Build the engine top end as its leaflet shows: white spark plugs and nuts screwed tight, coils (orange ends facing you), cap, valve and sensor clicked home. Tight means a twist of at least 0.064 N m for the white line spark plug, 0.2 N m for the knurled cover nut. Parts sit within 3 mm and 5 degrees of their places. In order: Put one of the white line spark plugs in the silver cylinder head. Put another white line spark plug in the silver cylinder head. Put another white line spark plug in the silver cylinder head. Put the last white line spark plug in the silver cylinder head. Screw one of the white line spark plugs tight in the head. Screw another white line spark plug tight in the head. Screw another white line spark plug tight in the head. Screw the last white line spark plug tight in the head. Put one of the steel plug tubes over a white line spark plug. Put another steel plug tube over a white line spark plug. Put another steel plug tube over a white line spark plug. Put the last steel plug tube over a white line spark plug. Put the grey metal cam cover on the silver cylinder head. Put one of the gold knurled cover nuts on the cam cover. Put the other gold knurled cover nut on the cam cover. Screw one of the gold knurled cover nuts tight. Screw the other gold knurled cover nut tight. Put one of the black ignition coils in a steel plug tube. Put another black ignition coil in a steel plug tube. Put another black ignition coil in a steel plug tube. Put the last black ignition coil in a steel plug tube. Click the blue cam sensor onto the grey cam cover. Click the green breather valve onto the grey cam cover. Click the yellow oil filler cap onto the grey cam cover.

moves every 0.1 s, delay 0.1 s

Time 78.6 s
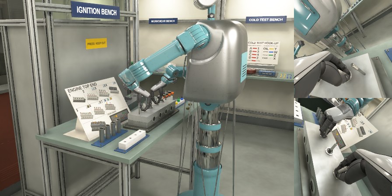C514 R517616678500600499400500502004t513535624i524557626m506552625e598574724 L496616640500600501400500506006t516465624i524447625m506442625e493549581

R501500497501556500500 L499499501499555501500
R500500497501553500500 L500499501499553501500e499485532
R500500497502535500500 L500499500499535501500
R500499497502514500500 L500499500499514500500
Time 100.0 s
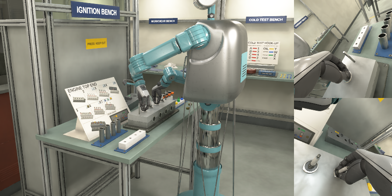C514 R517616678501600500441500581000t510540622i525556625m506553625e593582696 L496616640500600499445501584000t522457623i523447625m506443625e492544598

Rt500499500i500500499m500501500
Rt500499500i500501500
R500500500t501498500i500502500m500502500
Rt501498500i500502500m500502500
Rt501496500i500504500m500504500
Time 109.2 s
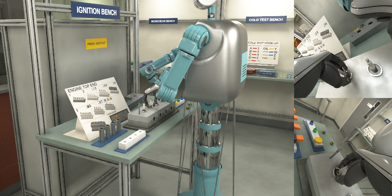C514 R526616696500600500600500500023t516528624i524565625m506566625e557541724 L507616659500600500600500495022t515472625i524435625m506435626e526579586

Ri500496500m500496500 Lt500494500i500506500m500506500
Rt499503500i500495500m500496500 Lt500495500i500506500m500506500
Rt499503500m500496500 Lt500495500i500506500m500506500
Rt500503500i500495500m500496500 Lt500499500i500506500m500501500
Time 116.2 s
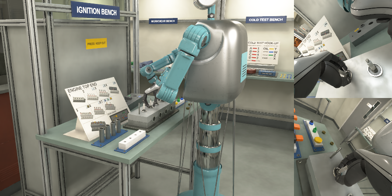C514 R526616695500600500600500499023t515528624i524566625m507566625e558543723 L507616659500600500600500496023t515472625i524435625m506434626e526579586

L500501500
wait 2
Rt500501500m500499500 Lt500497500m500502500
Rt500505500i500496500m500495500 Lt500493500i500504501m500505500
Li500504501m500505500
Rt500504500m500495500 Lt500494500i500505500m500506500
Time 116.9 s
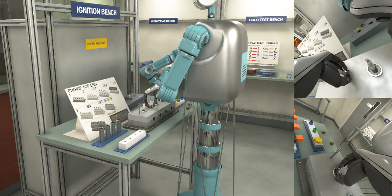C514 R526616695500600500600500499021t515529624i524565625m507564625e558543723 L507616659500600500600500496019t515470625i524435625m506436626e526579586

Rt500504500i500496500m500495500 Li500507499m500506499
Rt500504500m500495500 Lt500499499i500507499m500506499
Rt500504500i500496500m500495500 Li500506500m500501500
Rt500504500i500498500m500495500 Li500505500
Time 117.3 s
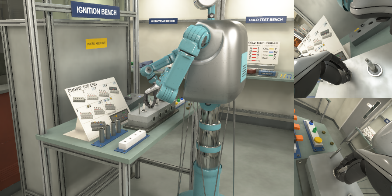C514 R526616696500600500600500499010t515534624i524560625m507558625e558543723 L507616659500600500600500496009t515466625i524443625m506442626e527579586

Rt500499500i500501500m500495500 Lt500494499i499500500m500502499
Rt500503499i499498500m500499499 Lt500490498i499501499m500504498
Rt500508497i499496499m499498498 Lt500490497i499502498
Ri499496499 Li499504498m500505498
Rt501507498i499497499 L499500500500501500500
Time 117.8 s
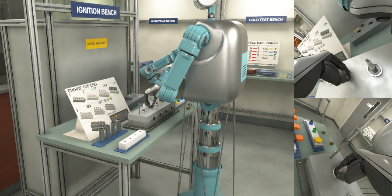C514 R526616696500600500600500499006t515536624i524559626m506555625e558543723 L507616659500600500600500496007t516465624i524444625m507442625e526579586

R500500500500516500500 L499500500500516500500t500491498
R500500500500538500500 L500500500500538500500
R500500501500551500500t501507498i499496499m500497499e520505523 L500500500500552500500t500490497e465478457
R500500501500555500500t501509498 L501500499500555500500t500489497m499505498
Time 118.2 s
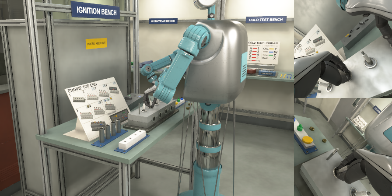C514 R526616696500600500593500464006t515536624i524559625m506554625e561545726 L507616659500600500592500461007t516465625i524445625m507443625e522577579

R500500501500556500500t502510497i499495498 L501500499500556499500t500488497i499504499
R500500501500556500500m500497498 L501500499500556499500m499506498
R500500501499554500500e542505529 L500500498500554499500t500488496e463459485
R501500500499552501500 L500500498500552499500m500506497
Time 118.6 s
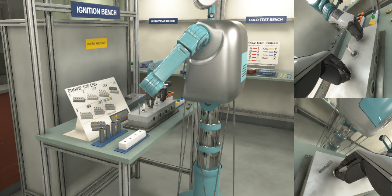C514 R526616696500600501538501407005t514537624i523559625m506554625e574548738 L507616659499600499534499406006t515464625i523444625m506443626e507564565

R501500500499549501500 L500500498501549499500
R501500500499546500500 L499500499501546499500
R501500500500544500500 L499500499500543499500
R501500499500543501500 L498500499499543499500
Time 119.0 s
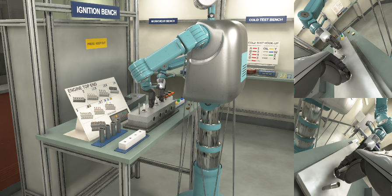C514 R526616697501600501468501405005t515537624i524559625m506553624e591548747 L507616659499600500465499406006t515464624i523444625m506442625e494548567

R501500498499544501500e536518498 L499500499500545499500
R501500497499547501500e542538482 L499500499500549499500
R501500497500552500500e540545470 L499500500500552500500
R501500498500555500500 L499500500500555500500
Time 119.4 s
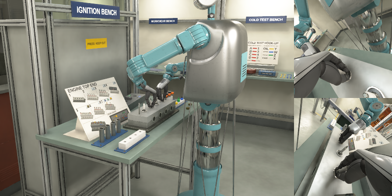C514 R526616697501600500416501446005t514536624i523559625m506553624e606556746 L506616658500600500414500450006t515464624i523444626m506442625e490545580

R501500498500556501500 L499500500500556500500
R500499498501556501500t504510497m500498500 L499500500500555500500e509492554
R500499498501556501500 L499500500500555501500
R500499498501556501500 L499500500500556501500e514489546
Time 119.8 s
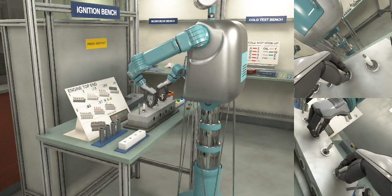C514 R527616697501600500403501524005t514536624i523558625m506553624e615572729 L506616659501600500404501528006t516464624i523444626m506442625e493543602

R499499498501556500500 L499500500500556501500
R499499498501544500500 L499500500499544501500
R499499498501522500500 L499499500499522501500
R499499498
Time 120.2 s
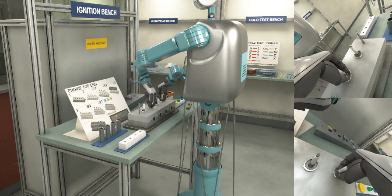C514 R527616697500600500440500580005t514536624i523559625m506553625e609583706 L506616659501600500443501582006t516465624i523444625m506442625e499540618

Lt499490497
Lt499492498m500506498
Rt502505498i500498499m500499499 Lt500496499i500502499m500503499
Rt500499500i500499500m500499500 Lt501500500i500499500m500500499
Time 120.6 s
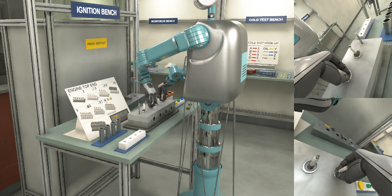C514 R527616697500600500442500581005t514537624i523559625m506553625e608584704 L506616659500600500445500583007t515465625i523445625m506442626e500540619

R498499499500498500500i500501500m500501500 L499500500500498500500t501500500m500499500
R499499499500497500500t500498500i500502500m500502500 L499500500500497500500t500501500i500498500m500498500
R499500499500485500500t500498500i500503500m500503500 L500500499500485500500t500502500i500498500m500498500
R498500499500464499500t500498500i500503500m500504500 L500500499500465500500t500503500i500497500m500498500e490502480
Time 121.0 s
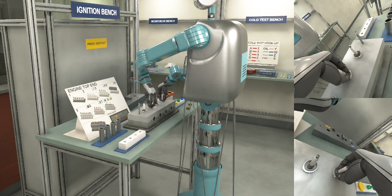C514 R527616697499600500439499579009t513534624i524560625m506555625e609583704 L506616659500600500441500581010t516466625i524443625m506440626e499540619

R498500500500450499500t501494500i500506500m500511500 L501500499500451500500t500506499i500492500m500494499
R500500501499445499500i500504500m500511500 L501500499500446500500m500495500
R500500500499445500500i500502500m500507500e506465559 L501500499501445500500t500503500e484505452
R500500500499445500500t501499500m500501500 L501500499501445500500m500499500
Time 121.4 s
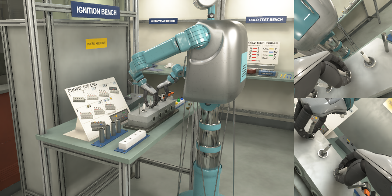C514 R527616697500600501402500519022t514529624i524566625m506566625e615576723 L506616658499600499403500523021t516471624i524436625m506435625e494542606

R500501501499445499500 L501500500501446499500
R499500501499446499500 L501500500501447499500e494502449
R499499501499449500500 L501500500501449500500
R499499501499454500500e467469519 L501500500500453500500
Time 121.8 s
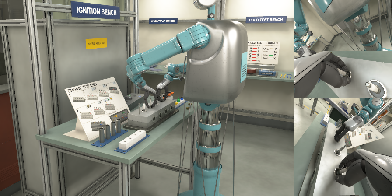C514 R527616696500600501418501443022t515528624i524565625m506565625e610560743 L506616658499600499415499447023t515472625i524435625m506434625e490543585

R499500501499457500500e464473511 L502500500501456500500
R498500501499457499500 L503500501501458500500e507507472
R498499500499457499500 L504500501501459499500e519527471
R499499499499456499500 L503500501501457499500e532544473
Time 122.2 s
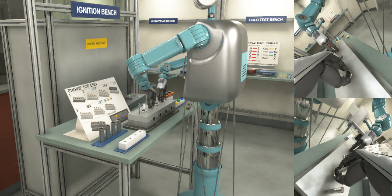C514 R526616697500600500468500405022t515528624i524565625m506565625e596550747 L507616658499600499464499407023t515472625i524435625m506434625e490543571

R500499499500453500500 L500500501501453500500e540549480
R500500499500449500500 L498500501500449501500
R500500499500447499500 L498500501500446501500
R500500499501446499500 L499500501500444501500
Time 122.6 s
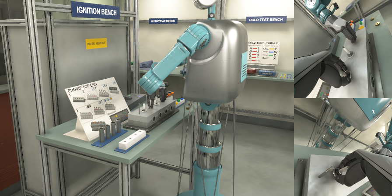C514 R526616696499600499538500407022t515528624i524565625m506565625e580549740 L507616659500600499533499406023t515472625i524435625m506434625e505561563

R500500499501445500500 L500500501500444501500
R500500499501445500500 L500500501500444501500
R500499500501445500500e472489475 L500500501499445501500e537524545
R500500500501450500500 L501500500499450500500e526514545
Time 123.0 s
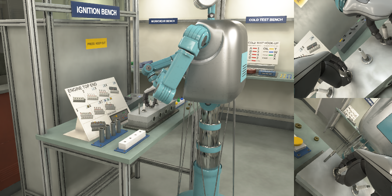C514 R526616695500600499593500463022t515528624i524565625m506565625e564547728 L506616659500600501591500460023t515472625i524435625m506434625e522576574

R500500500501469500500 L502500500499469500500
hold
hold
hold
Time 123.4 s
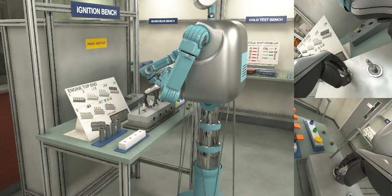C514 R526616695500600499600500499022t515528624i524565625m506565625e558544723 L507616659500600500600500496023t515472625i524435625m506434625e529580585

Rt500503500i500498500m501498500 Lt500495500i500503500m500503500
Rt500505500i500496500m501496500 Lt500494500i500505500m500505500
Lt500494500i500505500m500505500
Rt500504500i500496500m500496500 Lt500495500i500505500m500505500
Rt500504500i500496500m500496500 Li500505500m500505500
